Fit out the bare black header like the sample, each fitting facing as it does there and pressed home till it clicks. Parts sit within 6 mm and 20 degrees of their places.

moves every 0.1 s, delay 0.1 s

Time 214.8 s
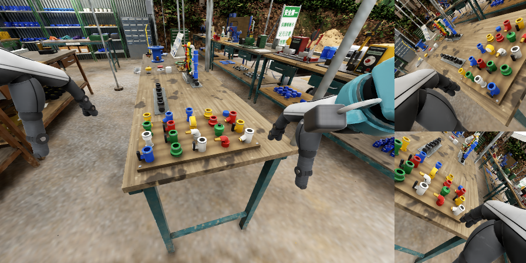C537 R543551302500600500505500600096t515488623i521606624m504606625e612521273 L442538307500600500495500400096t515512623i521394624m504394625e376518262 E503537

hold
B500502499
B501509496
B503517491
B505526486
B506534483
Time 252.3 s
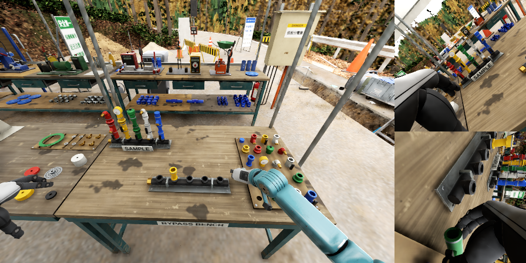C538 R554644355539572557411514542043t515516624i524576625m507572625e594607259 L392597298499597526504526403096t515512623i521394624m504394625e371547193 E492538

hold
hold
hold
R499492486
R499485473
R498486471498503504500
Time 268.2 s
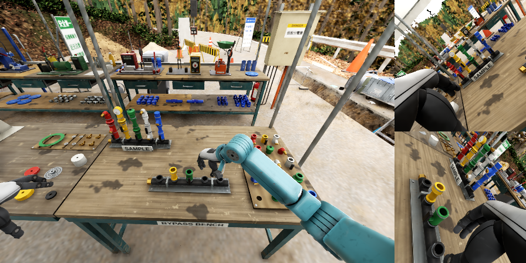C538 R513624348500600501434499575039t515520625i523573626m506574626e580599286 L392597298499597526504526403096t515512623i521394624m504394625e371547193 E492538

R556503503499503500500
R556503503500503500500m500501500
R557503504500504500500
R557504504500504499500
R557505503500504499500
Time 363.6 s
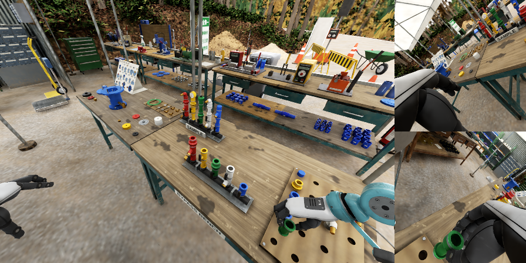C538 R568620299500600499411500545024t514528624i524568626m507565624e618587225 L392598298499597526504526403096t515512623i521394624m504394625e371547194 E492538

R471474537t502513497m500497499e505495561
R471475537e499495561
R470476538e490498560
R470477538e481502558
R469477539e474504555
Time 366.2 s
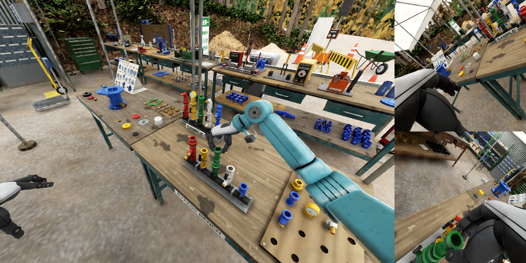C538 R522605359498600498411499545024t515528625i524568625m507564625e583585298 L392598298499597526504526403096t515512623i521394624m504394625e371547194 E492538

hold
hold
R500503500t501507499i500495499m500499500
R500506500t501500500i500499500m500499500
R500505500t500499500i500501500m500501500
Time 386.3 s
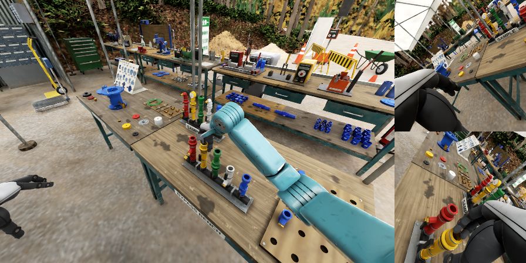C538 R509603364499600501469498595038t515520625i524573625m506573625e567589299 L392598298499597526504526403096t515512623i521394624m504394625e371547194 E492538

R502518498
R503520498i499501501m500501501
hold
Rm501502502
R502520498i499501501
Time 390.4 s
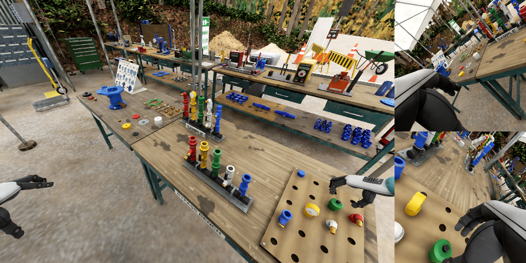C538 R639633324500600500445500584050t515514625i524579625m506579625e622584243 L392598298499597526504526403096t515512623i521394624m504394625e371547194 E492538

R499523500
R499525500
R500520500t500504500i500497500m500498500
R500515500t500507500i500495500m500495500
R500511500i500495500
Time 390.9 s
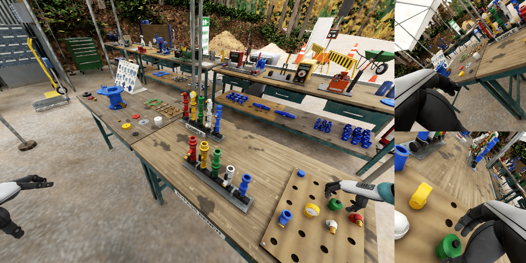C538 R639642324500600500445500584049t515515625i524578625m506579625e620587244 L392598298499597526504526403096t515512623i521394624m504394625e371547194 E492538

Rt500505500i500495500m500495500
Rt500504500i500495500m500495500
R500500500t500504500i500495500m500495500
Rt501500500i500501500m500495500
Rt501503499i500499500m500499500
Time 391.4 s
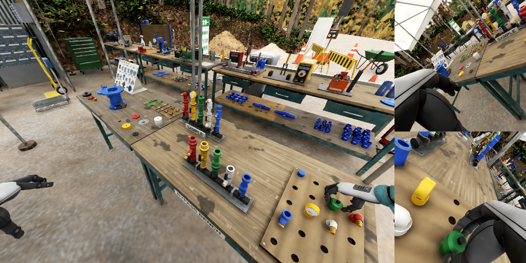C538 R639645324500600500445500584035t515521625i524571625m506571625e620588245 L392598298499597526504526403096t515512623i521394624m504394625e371547194 E492538

Rt501509498i499497499m500498499
Rt500514497i499494499m500497498
Rt500510498i499495499
Rm500496499
R498492500m500495499
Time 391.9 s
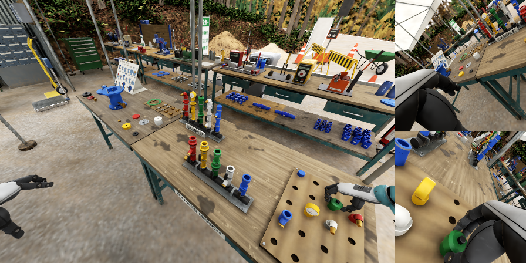C538 R639645324500600500445500584033t515523624i524572625m506571625e620588245 L392598298499597526504526403096t515512623i521394624m504394625e371547194 E492538

R496478501t500510498i500494499
R487468504
R472468509
R460471512
R455474513t501512498i499494499m500494498
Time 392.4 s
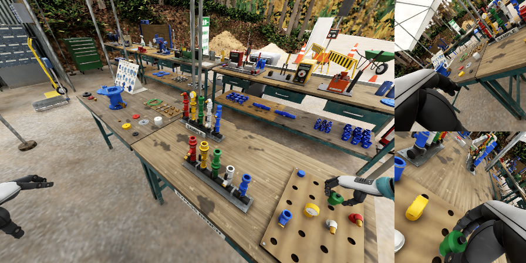C538 R633634326500600500445500584033t515523624i524571625m506571625e621586242 L392598298499597526504526403096t515512623i521394624m504394625e371547194 E492538

R454476513t501513498
R454476514
R454477514
R453478514
R453478514
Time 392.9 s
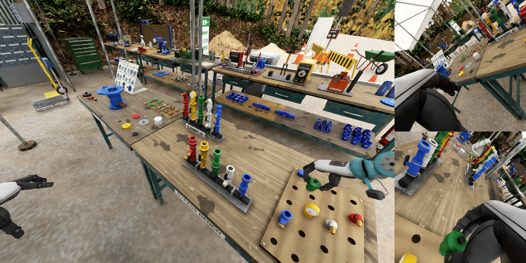C538 R609621333500600500445500584033t515523624i524571625m506571625e621586244 L392598298499597526504526403096t515512623i521394624m504394625e371547194 E492538

R453478514
R452479514
R452479515
R453479515
R453480514
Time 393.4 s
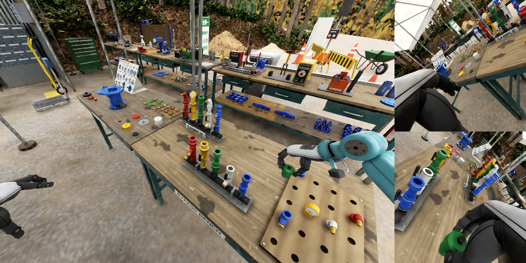C538 R583610340500600500445500584033t515523625i524571625m506571625e621584257 L392598298499597526504526403096t515512623i521394624m504394625e371547194 E492538

R452480514
R452480514e474507539
R452480514
R451481514
R451481514
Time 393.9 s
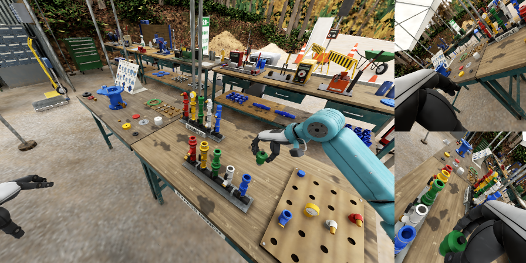C538 R558599347500600500445500584033t515523625i524571625m506571625e610585277 L392598298499597526504526403096t515512623i521394624m504394625e371547194 E492538

R451482514
R451483515
R451484515
R455488513
R462494511
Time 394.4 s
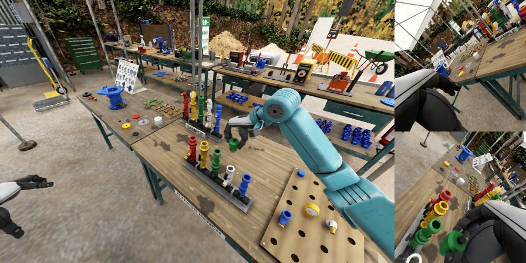C538 R532590355500600499445500584033t515523625i524571625m506571625e590583296 L392598298499597526504526403096t515512623i521394624m504394625e371547194 E492538

R474499507
R488500503
hold
hold
R501507499
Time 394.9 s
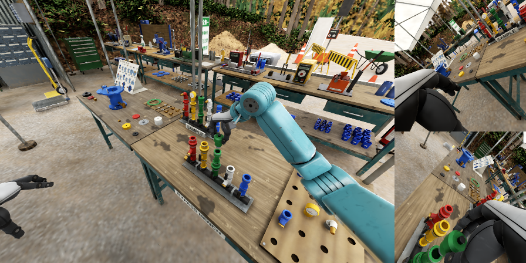C538 R521589358500600500445500584033t515523625i524571625m506571625e581581301 L392598298499597526504526403096t515512623i521394624m504394625e371547194 E492538

R500513499500500501500
R500514499
R501511499
R500509500
R500508500
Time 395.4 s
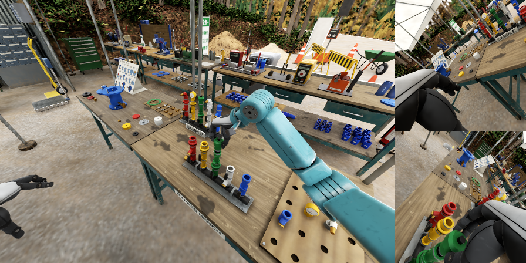C538 R521594358499600500445500584033t515523625i524571625m506571625e582584299 L392598298499597526504526403096t515512623i521394624m504394625e371547194 E492538

R500505500
hold
Rt502512497i499493498
hold
hold
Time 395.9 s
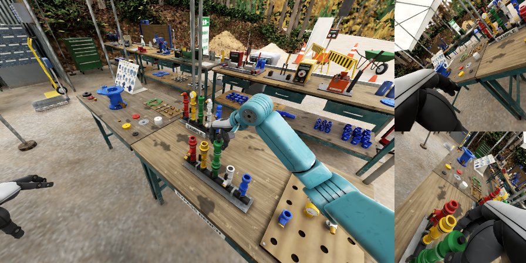C538 R521596358499600500445500584033t515523625i524571625m506571625e582585298 L392598298499597526504526403096t515512623i521394624m504394625e371547194 E492538

R500503500t501507499i499497500m500497499
R500506500t499500500i500500501m500500501
Rt499499500i500501500m500501500
Rt499499500i500501500m500502500
R500499499t500498500i500502500m500502500
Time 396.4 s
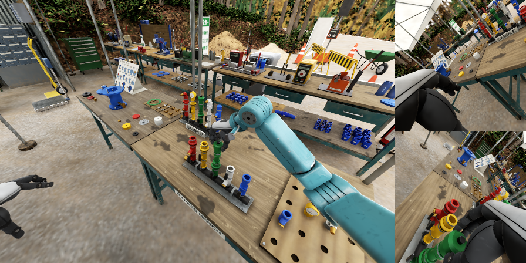C538 R521598358499600500445499584035t515521625i524572626m506572626e582586297 L392598298499597526504526403096t515512623i521394624m504394625e371547194 E492538

R500495500t500498500i500503500m500503500
R500483500t500495500i500505500m500505500
R498473502i500503500m500504500
R491479514m500502500
R484493525500500499500
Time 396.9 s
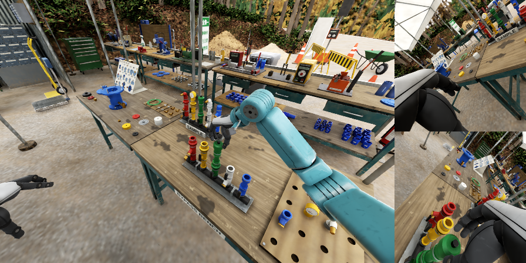C538 R521591358499600500445499584045t515517625i524577626m506577625e581583300 L392598298499597526504526403096t515512623i521394624m504394625e371547194 E492538

R487506521
R495512509
R502514501
R503517500t500502500
R502520501t500502500
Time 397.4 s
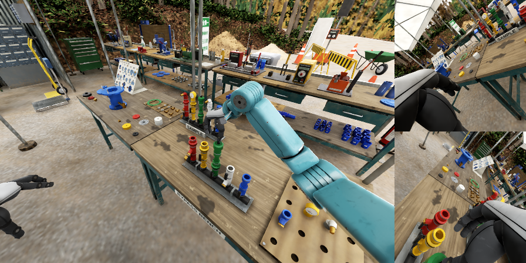C538 R516590366500600500445500584047t515515624i524577626m506577625e575580305 L392598298499597526504526403096t515512623i521394624m504394625e371547194 E492538

R502522500
Rt500503501
hold
R502522501
hold
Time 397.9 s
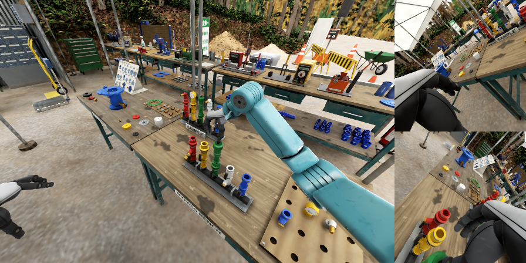C538 R516591366500600499445501584046t516516624i524577626m506577625e575580305 L392598298499597526504526403096t515512623i521394624m504394625e371547194 E492538

hold
R501509500
R501499498t499503501
R508495487t499502501
R516497475
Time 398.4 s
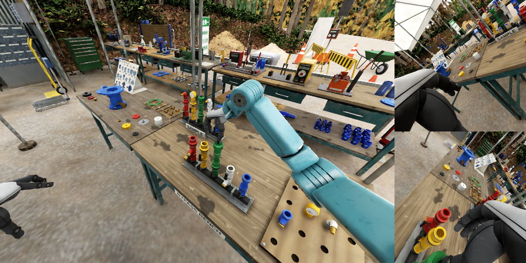C538 R517590364501600498445502584045t515518625i524577626m506577625e575579304 L392598298499597526504526403096t515512623i521394624m504394625e371547193 E492538

R514509479t500499500
R505521492t500505499i500497500m500497500
R500523500t500507499i500494500m500495500
R500516500m500495500
R500508499t500499500i500494500m500495500
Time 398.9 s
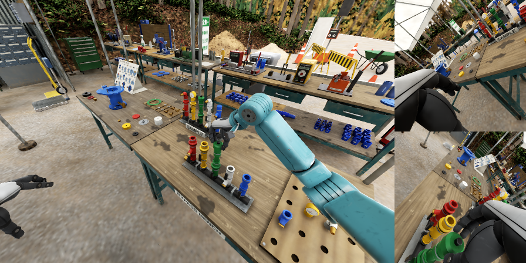C538 R521597358500600500445500584037t515522625i524573626m506574625e582585298 L392598298499597526504526403096t515512623i521394624m504394625e371547193 E492538

Ri499499500m500495500
Rt501503500i499498500m500499500
Rt501510498i499497499m500499499
Rt501515497i499494499m500497499
Rt501514497i499493498m500495498
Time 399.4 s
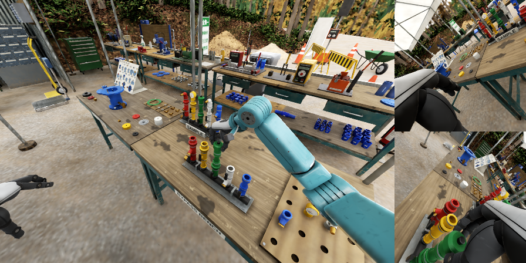C538 R521598358500600500445500584034t515523624i524572626m506572625e582586298 L392598298499597526504526403096t515512623i521394624m504394625e371547194 E492538

Ri499492498m500494498
hold
R500499500
R500497501t501513497
R500497501
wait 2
R500498500t501507499i500496500m500497500
R500500500t500499500i500499500m500499500
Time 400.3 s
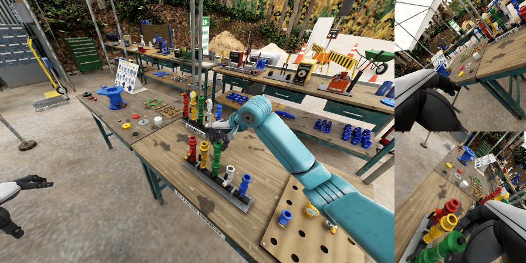C538 R521598358500600500445500584034t515523624i524572626m506571625e582586298 L392598298499597526504526403096t515512623i521394624m504394625e371547193 E492538

Ri500501500m500501500
Rt500499500i500502500m500502500
R500499500t500499500i500503500m500503500
R500494500t500498500i500503500m500503500
R501479500t500495500i500503500m500503500
R505467498m500503500
R522473492i500502500
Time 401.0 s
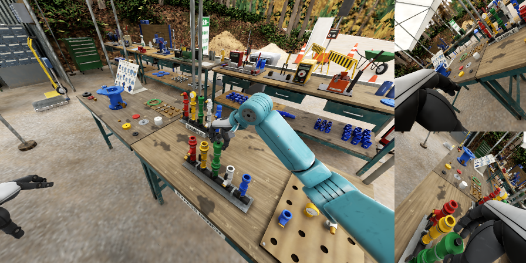C538 R521594358500600500445500584041t515519624i524576626m506575625e582584299 L392598298499597526504526403096t515512623i521394624m504394625e371547194 E492538

R540489486t501501500i500499500m500499500
R550503483
R551510482
R550514482t500501500
R550516483
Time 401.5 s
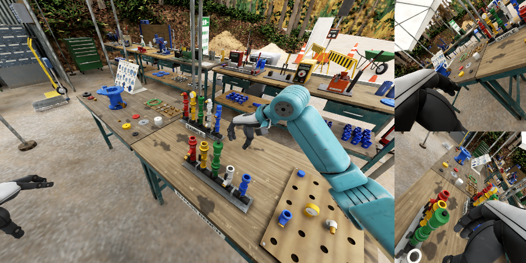C538 R540589351499600500445499584043t515518624i524575626m506575625e596583292 L392598298499597526504526403096t515512623i521394624m504394625e371547194 E492538

R550517483
R549518483e533500458
R549518483e529499457
R549518483e525497456
R549518483e520497457
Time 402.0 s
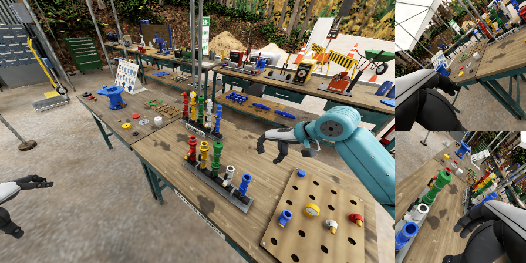C538 R566597342499600500445499584042t515518624i524575626m506575625e615584270 L392597298499597526504526403096t515512623i521394624m504394625e371547193 E492538

R548519482e513500459
R548520483
R548521483
R549521483
R549520483
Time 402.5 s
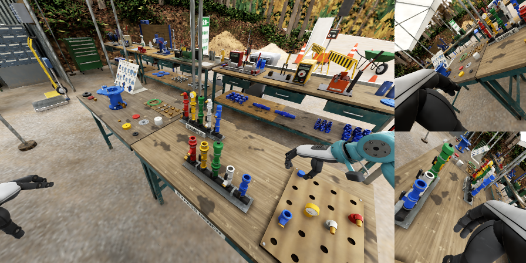C538 R592608333499600500445499584042t515518624i524575626m506575625e622584249 L392598298499597526504526403096t515512623i521394624m504394625e371547194 E492538

R548520483
R548521483
R548521483
R548521483
R547521483
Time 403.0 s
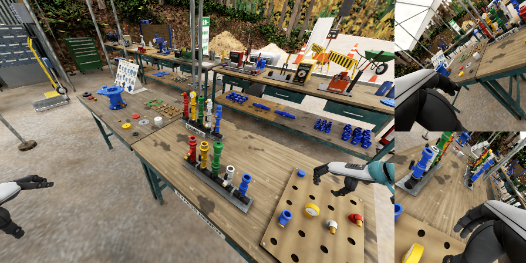C538 R618618324499600500445499584042t515518624i524575626m506575625e621587238 L392598298499597526504526403096t515512623i521394624m504394625e371547194 E492538

R547521483
R548521484
R547520484
R540518486
R532515489
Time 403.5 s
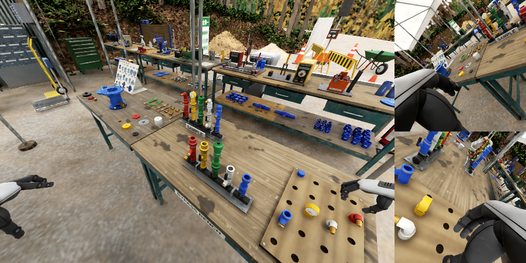C538 R643629316499600500445499584042t515518624i524575626m506575625e622585237 L392598298499597526504526403096t515512623i521394624m504394625e371547194 E492538

R518508494
R506503498
hold
hold
R500516499
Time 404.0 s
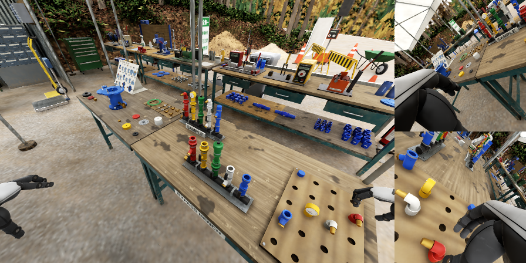C538 R652633312500600500445499584042t515518624i524575626m506575625e623583240 L392598298499597526504526403096t515512623i521394624m504394625e371547194 E492538

R500531499
R499534500
R499527500t500503500i500496500m500497500
R500520500t500505500i500494500m500495500
R500514500t500505500i500494500m500495500
